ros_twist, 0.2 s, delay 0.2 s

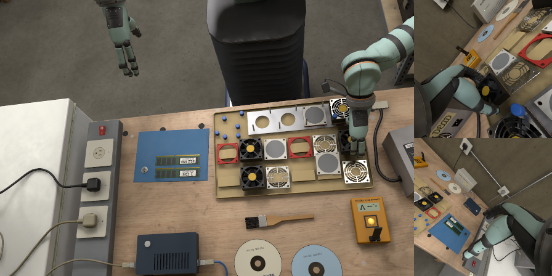R 446 -232 1245, 0 0 -100, 100 0 0, 81, tips 13 -10 103, 18 89 104, 3 90 105. L 540 248 917, 2 0 -100, -100 -7 -2, 64, tips 13 -1 104, 18 -78 105, 3 -77 105. Camera 932 75 1900, -38 -20 -90, -3 98 -20

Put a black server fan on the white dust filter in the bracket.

right_twist: {linear: {x: 0.000, y: 0.000, z: 0.000}, angular: {x: 0.00, y: 0.00, z: 0.00}}
right_gripper: {position: 0.081}
right_thumb: {thumb_x: 0.000, thumb_y: 0.000, thumb_z: 0.000}
right_index: {index_x: 0.000, index_y: 0.000, index_z: 0.000}
right_middle: {middle_x: 0.000, middle_y: 0.000, middle_z: 0.000}
left_twist: {linear: {x: 0.000, y: 0.000, z: 0.000}, angular: {x: 0.00, y: 0.00, z: 0.00}}
left_gripper: {position: 0.043}
left_thumb: {thumb_x: 0.000, thumb_y: -0.012, thumb_z: 0.000}
left_index: {index_x: 0.000, index_y: 0.013, index_z: 0.000}
left_middle: {middle_x: 0.000, middle_y: 0.013, middle_z: 0.000}
